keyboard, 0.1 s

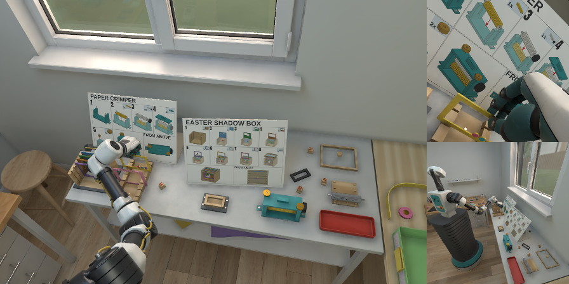R -429 1068 812, 1 100 9, 23 -9 97, 0, tips 15 41 125, 24 53 125, 5 53 126, -10 40 61, -21 40 55. Base. Camera 1202, -6 78 63, 100 7 0

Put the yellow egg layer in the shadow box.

> r19 w1
